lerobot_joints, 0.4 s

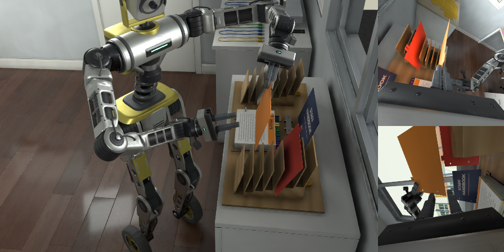R joints 61 29 -109 112 -68 -61 28, 429 55 1034, 72 65 25, 23 12 -96, 30. L joints 96 57 -81 101 -67 57 -2, 507 132 1174, 32 -68 -66, -75 -61 26, 1. Torso joints 469. Base. Camera 1175 -778 1894, -60 51 -62, 67 74 -5
{"right_j1.pos": 61.0, "right_j2.pos": 28.9, "right_j3.pos": -109.5, "right_j4.pos": 111.7, "right_j5.pos": -67.7, "right_j6.pos": -60.9, "right_j7.pos": 27.7, "right_grip.pos": 27, "left_j1.pos": 96.0, "left_j2.pos": 56.5, "left_j3.pos": -81.0, "left_j4.pos": 101.1, "left_j5.pos": -67.0, "left_j6.pos": 57.0, "left_j7.pos": -1.8, "left_grip.pos": 1, "t1.pos": 468.6, "forward.pos": 0.0, "left.pos": 0.0, "turn_left.pos": 0.0}

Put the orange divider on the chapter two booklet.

{"right_j1.pos": 59.4, "right_j2.pos": 25.4, "right_j3.pos": -106.2, "right_j4.pos": 109.6, "right_j5.pos": -73.2, "right_j6.pos": -65.2, "right_j7.pos": 29.0, "right_grip.pos": 27, "left_j1.pos": 94.3, "left_j2.pos": 62.6, "left_j3.pos": -76.4, "left_j4.pos": 95.8, "left_j5.pos": -53.6, "left_j6.pos": 66.5, "left_j7.pos": -8.7, "left_grip.pos": 0, "t1.pos": 468.6, "forward.pos": 0.0, "left.pos": 0.0, "turn_left.pos": 0.0}
